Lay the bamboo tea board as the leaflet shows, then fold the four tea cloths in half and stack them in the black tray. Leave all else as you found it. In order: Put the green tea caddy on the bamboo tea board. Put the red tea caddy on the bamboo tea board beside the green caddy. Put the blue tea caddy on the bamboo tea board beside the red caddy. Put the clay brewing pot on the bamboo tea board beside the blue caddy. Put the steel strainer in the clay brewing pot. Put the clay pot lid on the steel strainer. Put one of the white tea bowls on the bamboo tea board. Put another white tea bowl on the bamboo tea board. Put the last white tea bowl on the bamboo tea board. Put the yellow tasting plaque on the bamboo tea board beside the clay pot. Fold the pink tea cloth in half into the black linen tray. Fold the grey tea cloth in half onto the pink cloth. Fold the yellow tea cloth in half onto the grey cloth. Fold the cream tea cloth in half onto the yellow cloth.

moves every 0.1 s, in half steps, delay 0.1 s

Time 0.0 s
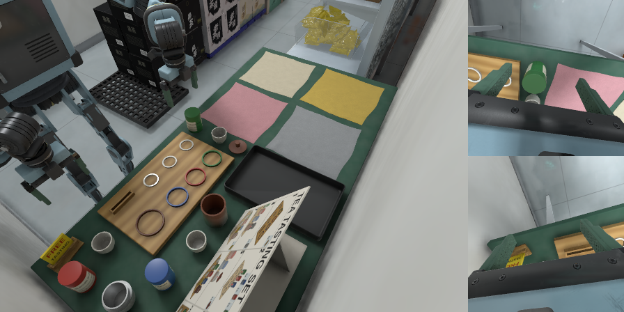C552 R378659352499600500560501580110e304621362 L450654439499600500560500580110e420605510

hold
B501502500
B505507500
B509513500
B514520500
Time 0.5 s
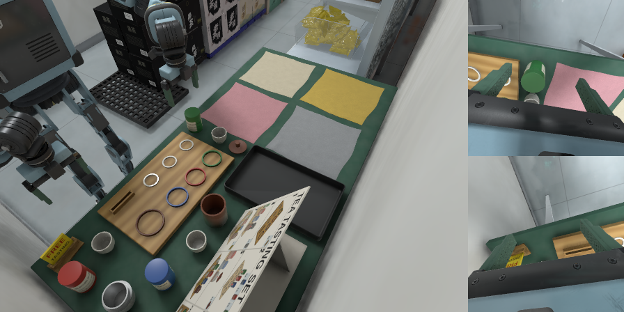C552 R379659353500600500560500580110e305621363 L451653440500600500560500580110e422605511

B517526501
B520530501
B522532501
B524534500
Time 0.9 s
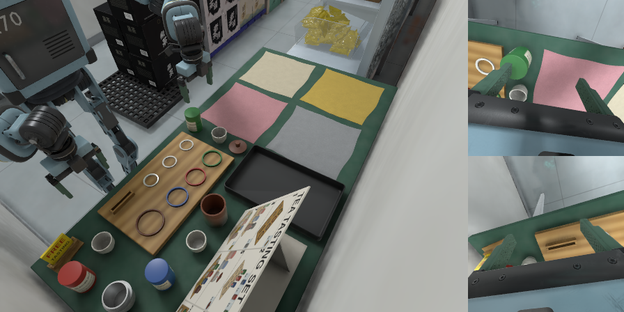C552 R393659358500600500560501580110e317621367 L465654445499600500560500580110e433605515

B524535500
B523533501
B521530501
B518527501
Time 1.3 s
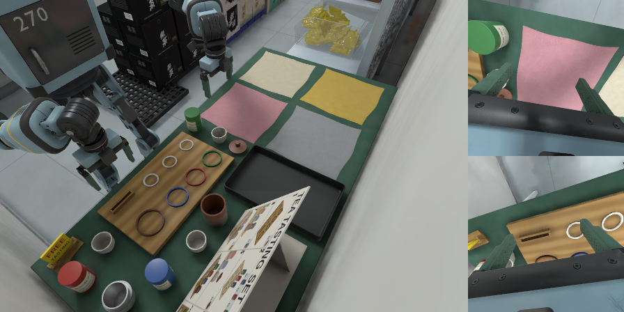C552 R411659364499600500560501580110e334621373 L482654451499600500560501580110e450605521

B514522500
B511516500
B507509500
hold
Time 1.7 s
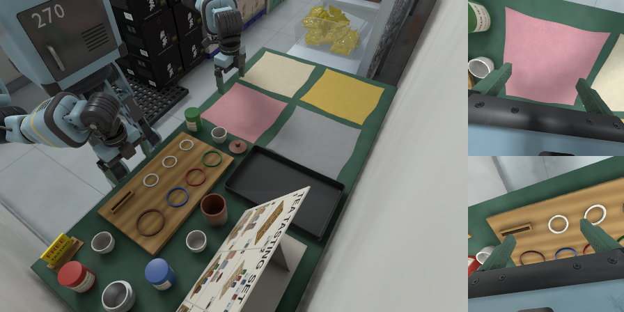C552 R421659367499600500560501580110e346621376 L492654455499600500560501580110e461605525

hold
hold
hold
hold
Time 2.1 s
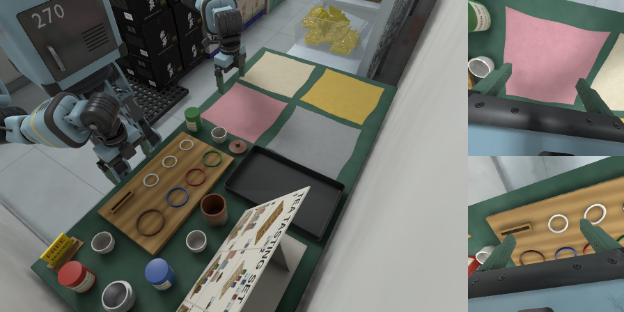C552 R420659367500600500560501580110e346621377 L492653454499600500560500580110e462605525

hold
hold
hold
R498494500 L494496499
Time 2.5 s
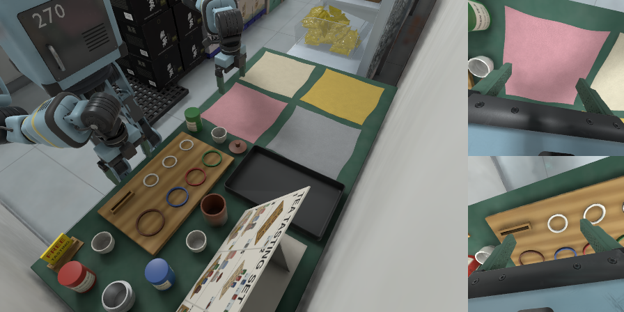C552 R421659367499600500560501580110e346621377 L492654454499600500560500580110e462605525

R496488500 L487494496
R494478501e494490487 L477488491
R490470503e491480477 L468482486
R486460504e486474469 L457474481
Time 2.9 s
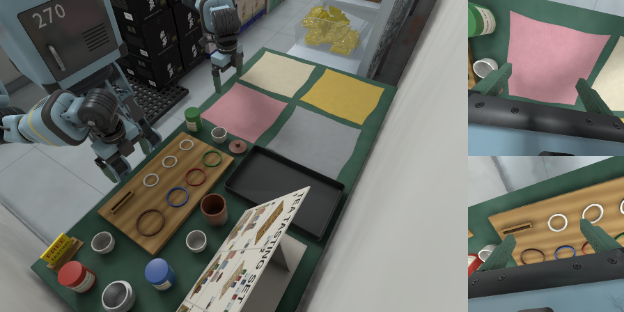C552 R420656367500600500560501580110e346620375 L489652453499600500560500580110e462605525

R482452504e486472468 L449472478
R476450503502504500500e479468464 L442474473500500498500e500498484
R472450501502510500500e475462461 L442474469e506484483
R466454498500514500500e471464463 L441478467e509472479
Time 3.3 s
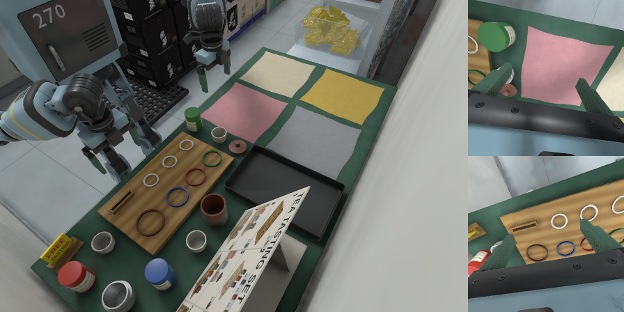C552 R415646368500600500562500579110e343614368 L477646448500600500560500580110e462606523

R461460497500516500500e468470468 L441488463e504480471
R461466497502518500500e464472470 L445492461e496494464
R461474495502520500500e464474472 L449496460e495494462
R465480494500518500500e467474476 L455500465e500486468
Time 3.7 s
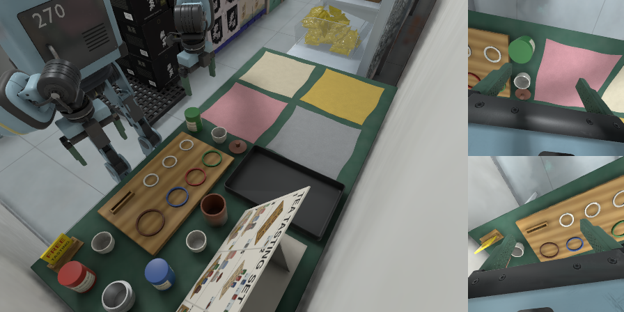C552 R407638367500600500571500570110e335607361 L465643440500600500560500580110e463602517

R471484496500516502500e471472479 L464500470e499488472
R480488499500510502500e480476484 L475498479
R488492500500506500500e485484490 L484500488
R494498501502504500500e491492495 L493502495
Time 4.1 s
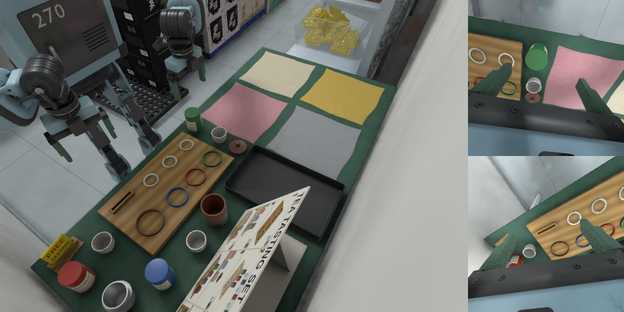C552 R402634367500600500578500563110e329601357 L458643434500600500560500580110e462600511

hold
R500500498
L500500500
hold
hold
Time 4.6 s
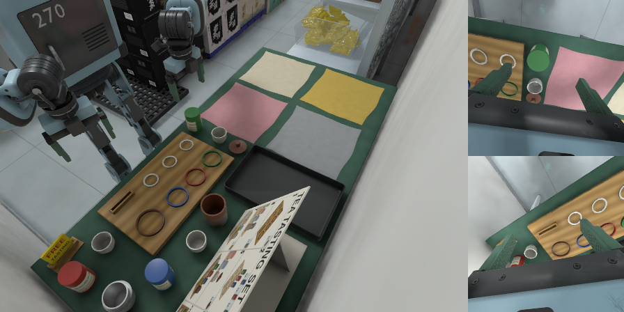C552 R401634367500600500579500562110e328600356 L458643434500600500560500580110e462600510

L498500500 B501500500
L496500502 B502501500
L494500503 B504501500
L492500503 B505501500
L490502503 B505501500
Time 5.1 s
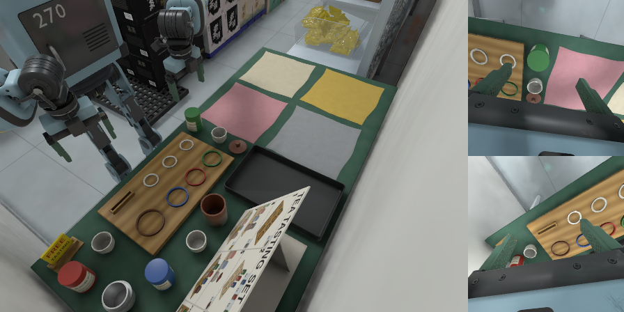C552 R402634366500600500579500562110e329600356 L458643434500600500560500580110e462600510

L488502503 B505502500
L487500506 B507502500
L485500506 B508502500
L485502506 B509502500
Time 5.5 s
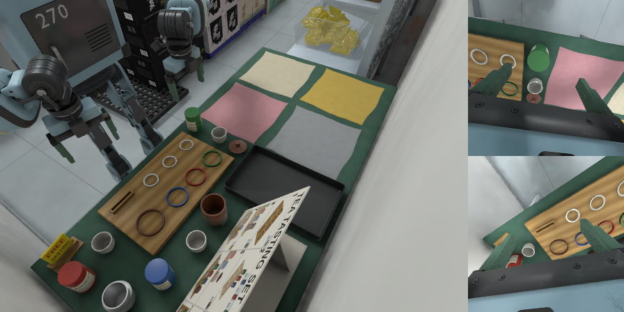C552 R405634365500600500579500562110e331600355 L457643434500600500560500580110e465601510

L483502506 B509503500
L479500509 B510503500
L479498509 B511503500
L479500509 B511503500
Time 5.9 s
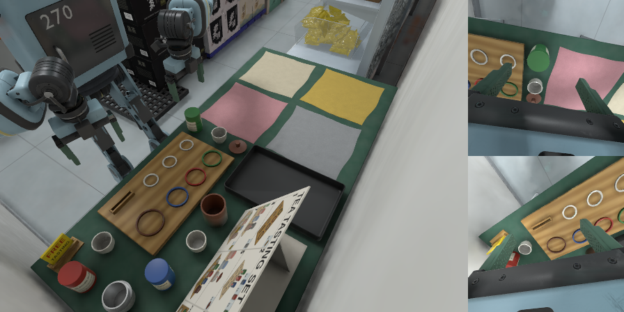C552 R409634364500600500579500562110e335600353 L457643434500600500560500580110e468602509

L477500507 B512503500
L475502509 B513504500
L473500509 B514504500
L473502511 B514504500
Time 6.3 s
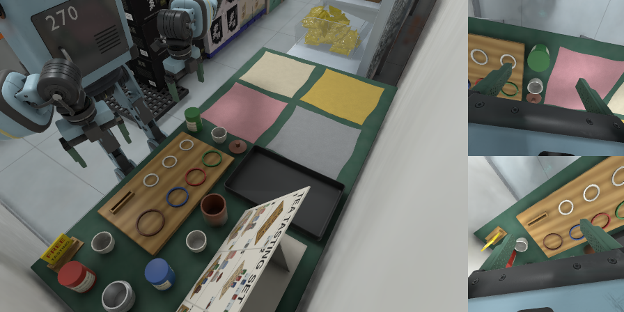C552 R414634362500600500579500562110e340600351 L457643434500600500560500580110e473604508

L473500511 B514504501
L471500510 B515504501
L469500512 B515504500
L469500512 B516504500
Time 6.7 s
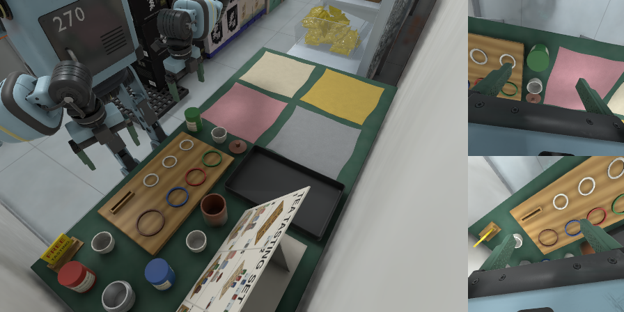C552 R420634359500600500579500562110e346600349 L457643434500600500560500580110e478605507

L469500512 B516505500
L469500510 B516505500
L467500512 B517505500
L467500512 B517504500
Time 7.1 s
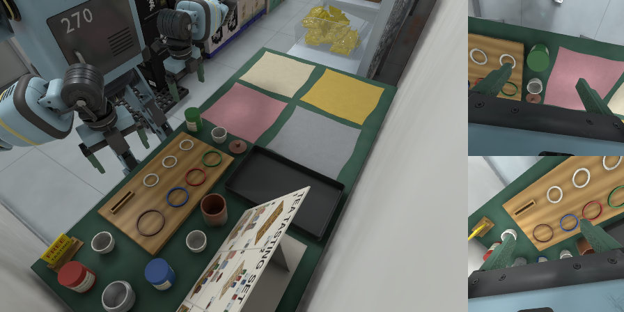C552 R427634357500600500579500562110e353600347 L458643434500600500560500580110e484607504

R500500500 L467502512 B517504500
L467502512 B517505500
L467500512 B517505500
L468500514 B516505500
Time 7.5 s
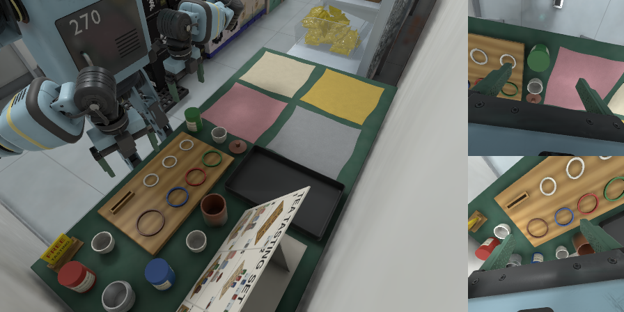C552 R434634354500600500579500562110e360600344 L457643434500600500560500580110e489610501

L467500512e498504496 B516505500
L467500512 B516504500
L469500512 B517504500
L467500512 B517504500
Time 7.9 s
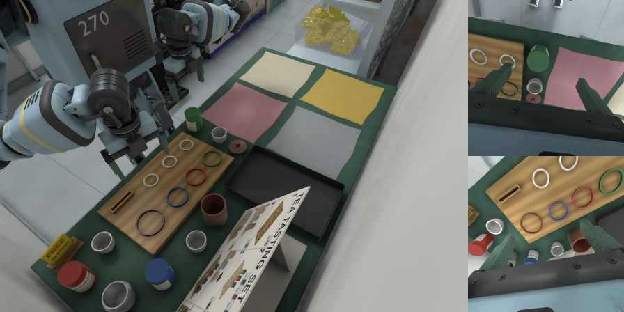C552 R441634352500600500579500562110e367600341 L457643434500600500560500580110e495611498

L469500510 B516505500
L471500510 B515505500
L471500512 B515504500
L471500512 B514504501
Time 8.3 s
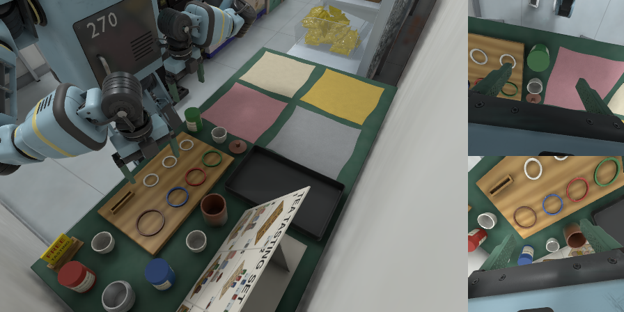C552 R448634349500600500579500562110e374600339 L458643434500600500560500580110e500613493

L473500509 B514504501
L475500509 B513504500
L475500511 B513503500
L475500509 B512503500
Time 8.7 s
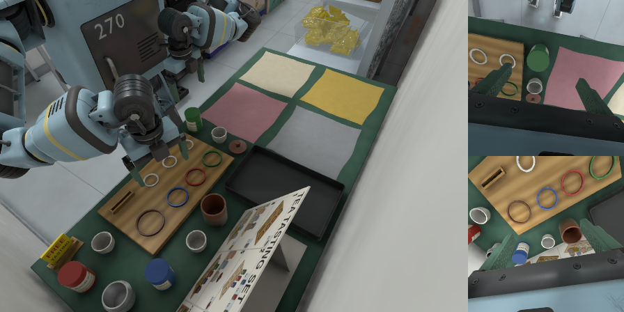C552 R454634347500600500579500562110e380600336 L458643434500600500560500580110e504615490

L477500507 B512503500
L479500507 B511503500
L481502508 B510503500
L483500508 B509503500
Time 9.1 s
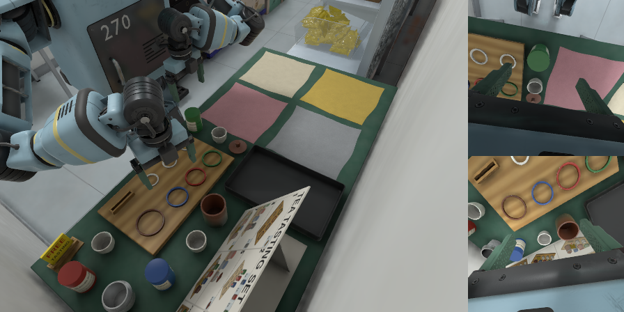C552 R458634345500600500578500562110e385600334 L458643434500600500560500580110e507617486

L483500506e499498492 B509503500
L484500504e501496492 B508502500
L488500503e499498494 B507502500
L489500505e498500496 B506501500
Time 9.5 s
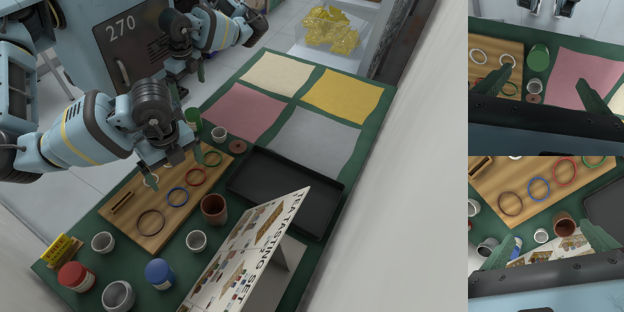C552 R462634344500600500578500562110e389600333 L458643434500600500560500580110e510617483

L489500505e500500496 B505501500
L490500503 B504501500
B503501500
L496500502 B502501500
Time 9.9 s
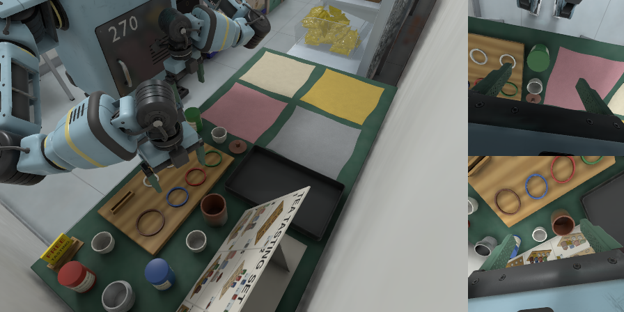C552 R464634343500600500578500562110e391600332 L458643434500600500560500580110e511617481

hold
hold
hold
hold
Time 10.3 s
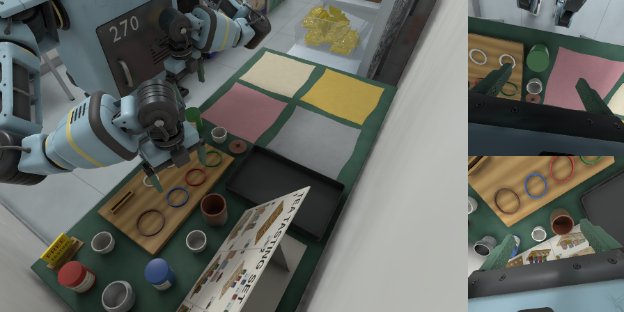C552 R464634343500600500578500562110e391600332 L458643434500600500560500580110e512617481

L500508498500502500496e504494500
L499516494500506500485e510488499
L499528488500510500500e514482496
L496538486500514500489e515476494
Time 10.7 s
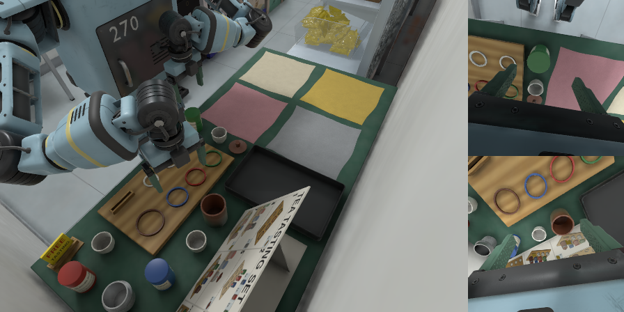C552 R464634343500600500578500562110e391600332 L457645433500600500562500578095e513616481

L496548484500516500500e517470492
L498554484500516500495e511480495
L499554488500512502500e502500502
L497552490500510502500
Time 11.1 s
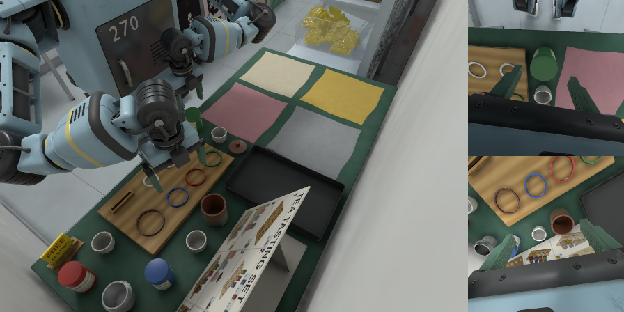C552 R464634343500600500579500562110e391600332 L457656430500600500571499571079e515611479

L497548494
L500544498498502500500
L500542500
L500538500
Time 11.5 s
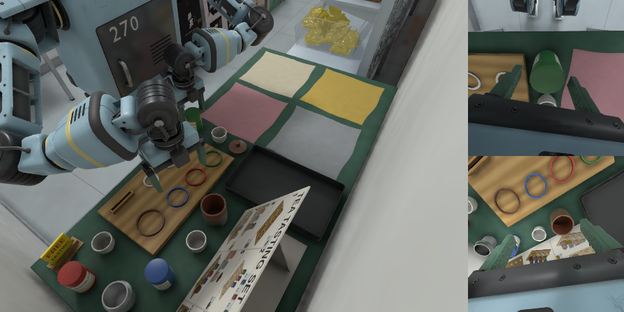C552 R464634343500600500578500562110e391600332 L456666429500600500573500568079e514614481

L500534500
L500526500
L500518500
L500512500
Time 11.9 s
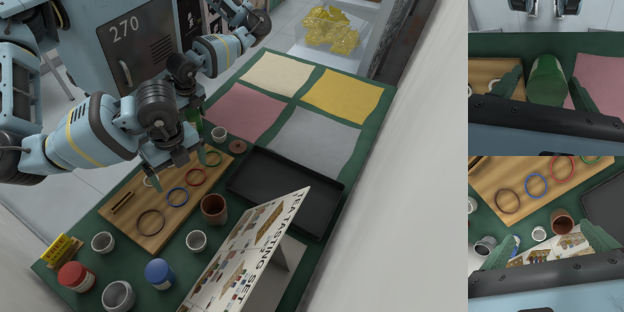C552 R464634343500600500578500562110e391600332 L456673429500600500573500569079e513617483

hold
L500502500
hold
hold
L500500500500500500495
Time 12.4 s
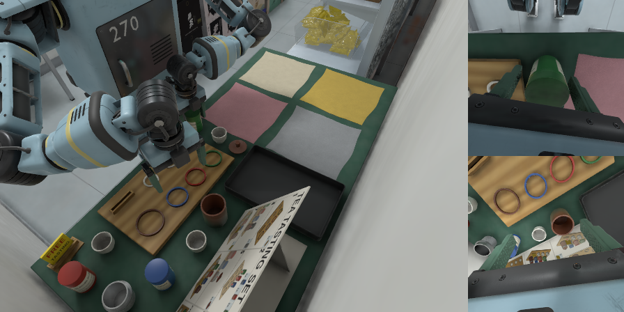C552 R464634343500600500578500562110e391600332 L456674429500600500573500569079e512618483

hold
L500500500500500500495
hold
L500500500500500500495
